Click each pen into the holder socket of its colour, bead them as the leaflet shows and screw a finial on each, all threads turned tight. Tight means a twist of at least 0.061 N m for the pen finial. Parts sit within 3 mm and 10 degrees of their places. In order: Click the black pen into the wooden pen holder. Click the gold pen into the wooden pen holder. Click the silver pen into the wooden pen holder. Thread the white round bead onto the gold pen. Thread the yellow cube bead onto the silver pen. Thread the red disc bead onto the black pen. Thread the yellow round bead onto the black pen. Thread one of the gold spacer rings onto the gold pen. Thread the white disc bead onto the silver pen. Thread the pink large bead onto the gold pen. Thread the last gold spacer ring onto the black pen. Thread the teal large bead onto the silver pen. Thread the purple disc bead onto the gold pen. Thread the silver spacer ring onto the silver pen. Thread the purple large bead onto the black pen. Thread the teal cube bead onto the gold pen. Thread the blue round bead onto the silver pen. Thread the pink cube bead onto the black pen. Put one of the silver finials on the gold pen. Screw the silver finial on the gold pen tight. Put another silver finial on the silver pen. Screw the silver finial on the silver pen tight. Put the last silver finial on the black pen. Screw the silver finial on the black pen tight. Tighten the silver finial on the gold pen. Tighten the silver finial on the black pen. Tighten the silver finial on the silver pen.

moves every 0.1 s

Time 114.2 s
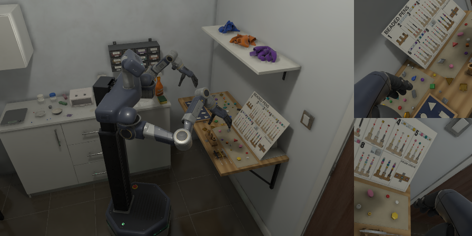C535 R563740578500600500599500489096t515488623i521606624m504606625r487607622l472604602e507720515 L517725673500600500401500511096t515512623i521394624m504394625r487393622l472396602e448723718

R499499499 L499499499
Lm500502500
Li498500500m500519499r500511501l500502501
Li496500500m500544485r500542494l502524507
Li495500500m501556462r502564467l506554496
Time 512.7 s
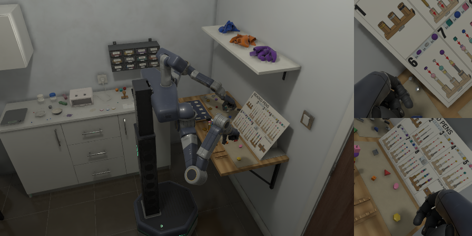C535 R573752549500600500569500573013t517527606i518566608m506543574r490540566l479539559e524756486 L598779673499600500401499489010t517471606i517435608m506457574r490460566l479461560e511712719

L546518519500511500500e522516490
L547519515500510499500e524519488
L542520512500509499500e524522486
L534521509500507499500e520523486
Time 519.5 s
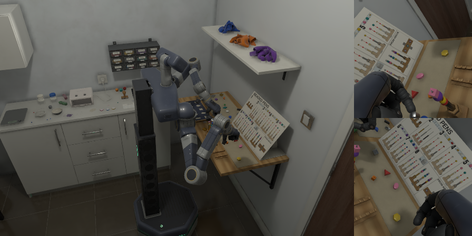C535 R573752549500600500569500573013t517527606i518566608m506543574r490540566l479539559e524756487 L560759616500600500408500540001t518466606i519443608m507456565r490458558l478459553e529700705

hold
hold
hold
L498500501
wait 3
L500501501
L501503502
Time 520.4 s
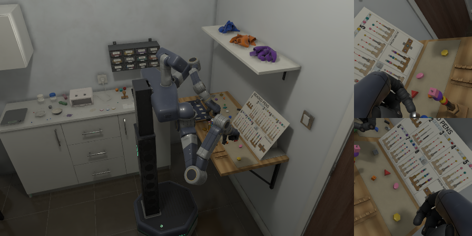C535 R573752549500600500569500573013t517527606i518566608m506543574r490540566l479539559e524756487 L560760616500600500408500540001t518466606i519443608m507456565r490458558l478459553e528700705

L501504501
L499504500
L498504500
L499504501
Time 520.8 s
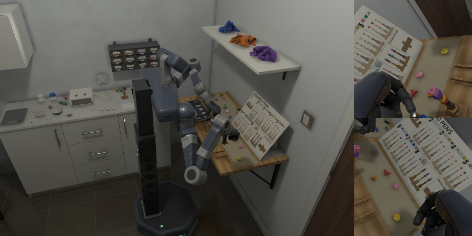C535 R573752549500600500569500573013t517527606i518566608m506543574r490540566l479539559e524756487 L560762616500600499408500540001t518466606i519443608m507456565r490458558l478459553e529702705

L499504501
L499504501
L498503500
L499503500
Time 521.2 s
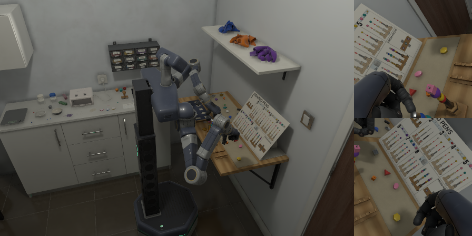C535 R573752549500600500569500573013t517527606i518566608m506543574r490540566l479539559e524756487 L560763616500600499408500540001t518466606i519444608m507456565r490458558l478459553e529703705

hold
L499501501
hold
hold
L499495501
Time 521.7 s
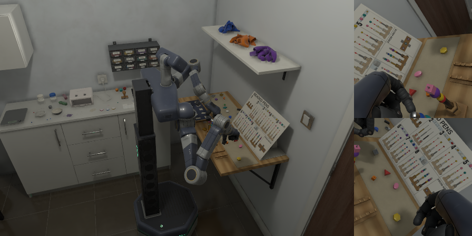C535 R573752549500600500569500573013t517527606i518566608m506543574r490540566l479539559e524756487 L560764616500600499408500540001t518466606i519444608m507456565r490458558l478459553e529703706

L499490500501499500500e499489498
L498489500
L497491499t499496498i500504498
L498496500t500498499
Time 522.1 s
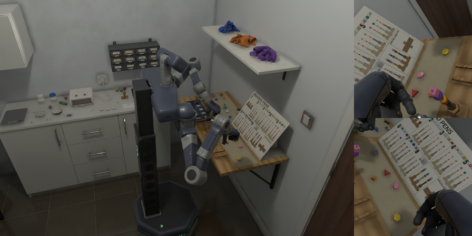C535 R573752549500600500569500573013t517527606i518566608m506543574r490540566l479539559e524756487 L560760616500600500408500539000t518463605i519447606m507456565r490458558l478459553e529700705

Lt500499501i500501501m500501509r500501508l500502507
Lt500498502i500501502
Lt500497502
Lt500501501i500497501
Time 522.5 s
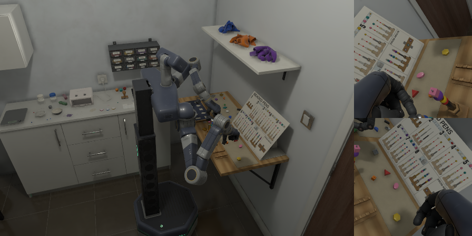C535 R573752549500600500569500573013t517527606i518566608m506543574r490540566l479539559e524756487 L560760616500600500408500539000t518461606i519448608m507457574r490459566l478462559e529700705

Lt500509500i499488499
Lt500509500
hold
Li499497500
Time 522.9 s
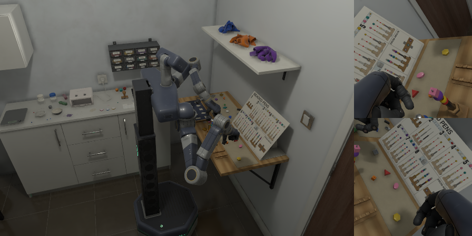C535 R573752549500600500569500573013t517527606i518566608m506543574r490540566l479539559e524756487 L560760616500600500408500539007t518469607i518437607m507457574r490459566l478461560e529700705

hold
hold
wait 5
L498508501
L497515501
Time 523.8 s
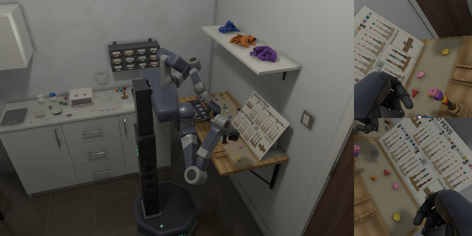C535 R573752549500600500569500573013t517527606i518566608m506543574r490540566l479539559e524756487 L560761616500600500408500539008t518470607i518436607m507457574r490459566l478461560e529700705

L497512501
hold
hold
hold
Lt500495500i501504501
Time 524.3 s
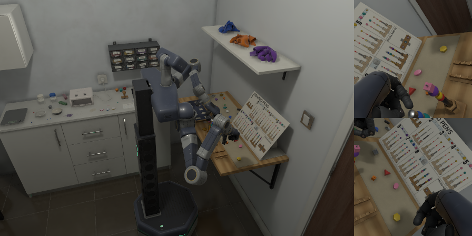C535 R573752549500600500569500573013t517527606i518566608m506543574r490540566l479539559e524756487 L559764616500600500408500539008t518470607i518436607m507457574r490459566l478461560e529702705

hold
Li501505500
Li500506500
Lt500503500
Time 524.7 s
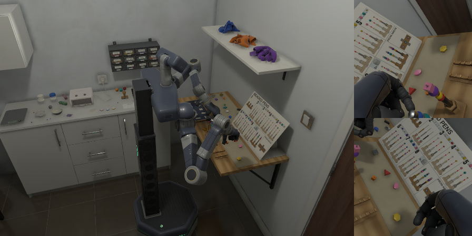C535 R573752549500600500569500573013t517527606i518566608m506543574r490540566l479539559e524756487 L559764616500600500408500539002t518466607i518441609m507457574r490459566l478461560e529702705

Lt500502499i500501499m500500499
Lt500499498i500502497m500500497r500500497l501499498
Ll501499497
Lt501496499i501504499m500500497
Lt500497499m500500497r500500497l501500497
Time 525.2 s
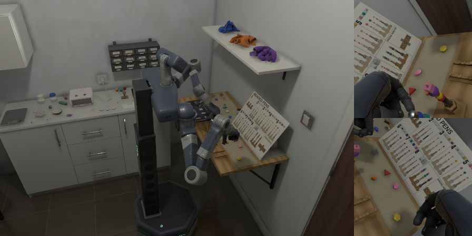C535 R573752549500600500569500573013t517527606i518566608m506543574r490540566l479539559e524756487 L559764616500600500408500539001t518466606i518442608m507457571r490459563l479461557e530702705

Lm500500497
Lt500498499i500504498m500500497r500500497l500500498
Lm500500497r500500497l500499498
hold
Lm500499498r500499498
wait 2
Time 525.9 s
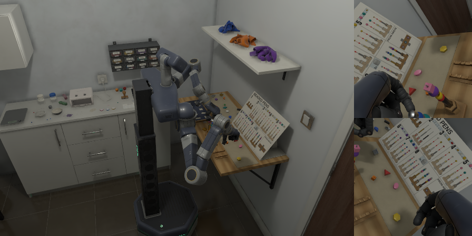C535 R573752549500600500569500573013t517527606i518566608m506543574r490540566l479539559e524756487 L559764616500600500408500539002t518466606i518442608m507456566r490459559l479460554e530702705

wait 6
Li500501499m500500501r500500501l500500501
Lt500502500i500496500m500500502r500500502l500500502
Li500495500m500500503r500501503
Lt501502500m500500503l501501502
Lm500500503r500500502l501501502
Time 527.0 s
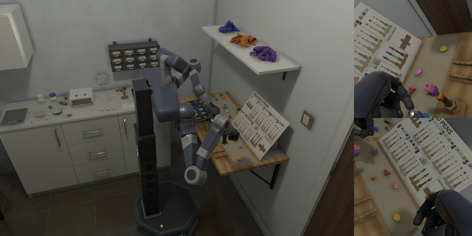C535 R573752549500600500569500573013t517527606i518566608m506543574r490540566l479539559e524756487 L559764616500600500408500539006t518468606i518437608m507456569r490459562l479461556e529702705

Lr500500502
Lt501500500i500501500m500500502l500500502
Lt501498499i500503499
Lt500496499i500507499r500500501
Lt500494499i501508499m500500501
Lt499495499i501507499r500500501
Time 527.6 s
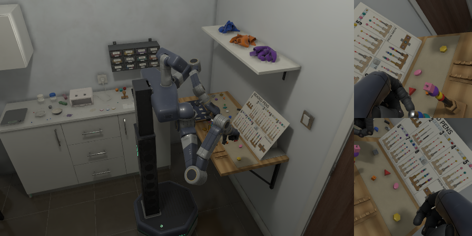C535 R573752549500600500569500573013t517527606i518566608m506543574r490540566l479539559e524756487 L559764616500600500408500539001t519465605i518442608m507456571r490459564l479461558e529702705

Lt498496499
L499500501l500500501
Lt497495498i502505497m500500501
Lt497495498i503506497r500500501
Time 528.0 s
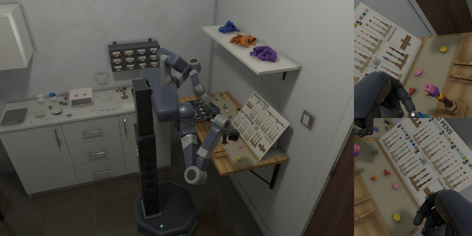C535 R573752549500600500569500573013t517527606i518566608m506543574r490540566l479539559e524756487 L559764616500600500408500539001t517465606i519442608m507456572r490459564l478461559e529702705

Lt496494498i503506497
Li503507497
Lt498494499i502507498
Lt499494499
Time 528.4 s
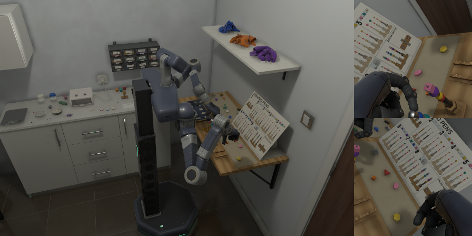C535 R573752549500600500569500573013t517527606i518566608m506543574r490540566l479539559e524756487 L559764616500600500408500539000t512463605i524444608m507456573r490459565l478461559e529702705

Lt497500500i501501500
Lt496502500i503498500
Li503497500
Lt500503500i500496500
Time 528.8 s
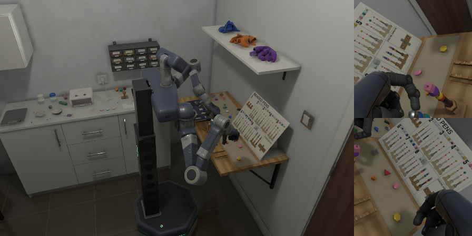C535 R573752549500600500569500573013t517527606i518566608m506543574r490540566l479539559e524756487 L559764616500600500408500539000t508464606i528443608m507456573r490459565l478461559e529702705

Lt505503500i495495500
Lt509503500i491496500
Lt510502500i492497500
Lt506500499i495501499
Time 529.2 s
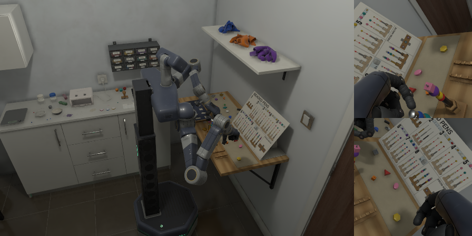C535 R573752549500600500569500573013t517527606i518566608m506543574r490540566l479539559e524756487 L559764616500600500408500539005t516467606i520438608m507456573r490459565l478461559e529702705

Lt503497499i499505499
Lt501494499i501508498
Lt499494499i501508498
hold
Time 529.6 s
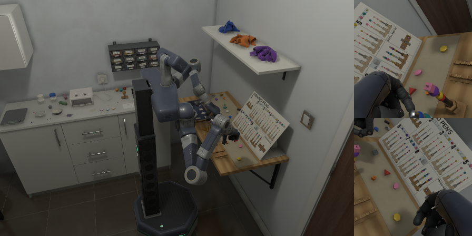C535 R573752549500600500569500573013t517527606i518566608m506543574r490540566l479539559e524756487 L559764616500600500408500539001t519465605i519442608m507456573r490459565l478461559e529702705

Li501505498
Lt498496498i502505498
Lt497495498i503506498
Lt497495498i503506498
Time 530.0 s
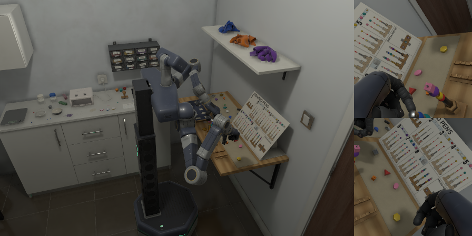C535 R573752549500600500569500573013t517527606i518566608m506543574r490540566l479539559e524756487 L559764616500600500408500539000t516464606i520442608m507456573r490459565l478461559e529702705

Lt497494498
Lt498494498i502506497
Lt498494498
Lt497499500i502502499
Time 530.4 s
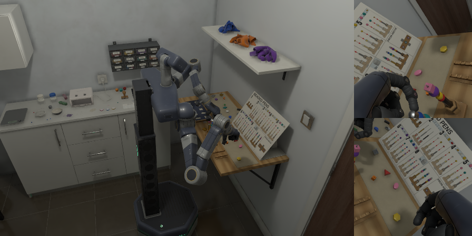C535 R573752549500600500569500573013t517527606i518566608m506543574r490540566l479539559e524756487 L559764616500600500408500539000t511463606i525444608m507456573r490459565l478461559e529702705

Lt496501500i502500500
Lt496502500i503498500
Lt499503500i502497500
Lt504503500i498495500
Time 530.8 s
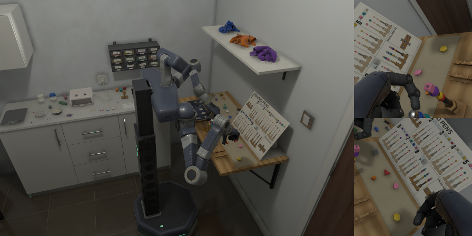C535 R573752549500600500569500573013t517527606i518566608m506543574r490540566l479539559e524756487 L559764616500600500408500539000t507464605i528443608m507456573r490459565l478461559e529702705

Lt509503500i493495500
Lt510503500i491496500
Lt507501500i493500500
Lt503498499i497504499
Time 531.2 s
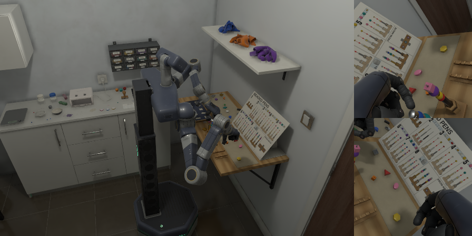C535 R573752549500600500569500573013t517527606i518566608m506543574r490540566l479539559e524756487 L559764616500600500408500539006t518468605i519438608m507456573r490459565l478461559e529702705

Lt501495499i500507498
Lt500494499i501508498
Lt499495499
hold
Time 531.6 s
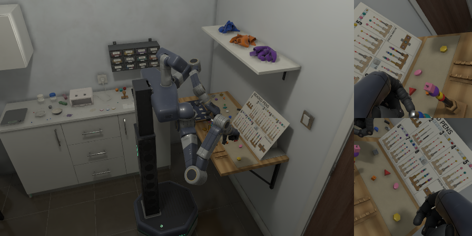C535 R573752549500600500569500573013t517527606i518566608m506543574r490540566l479539559e524756487 L559764616500600500408500539001t518465606i518442608m507456573r490459565l478461559e529702705

Lt498496498i502505498
Lt497495498
Lt497495498i503506498
Lt497494499i503506498
